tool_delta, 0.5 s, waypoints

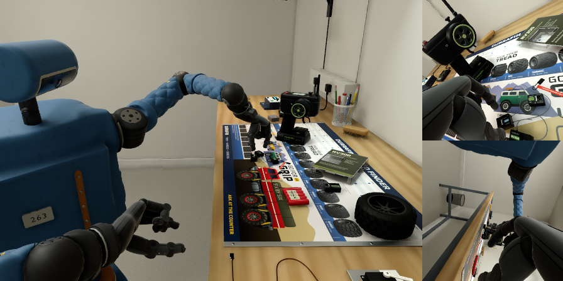R -82 370 451, 86 44 27, -20 -20 96, 28, tips 17 15 124, 26 77 125, 6 44 75, -13 41 67. L 154 393 933, 0 100 0, -80 0 -60, 19, tips 17 -21 123, 26 -70 125, 6 -44 75, -13 -40 67. Camera 1333, -1 37 93, 100 3 0

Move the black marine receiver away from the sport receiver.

R500500499500500500499t500500500i500499499m500500500r500500500 L497500528501500499500t500499500i501500500m500500500r500500500
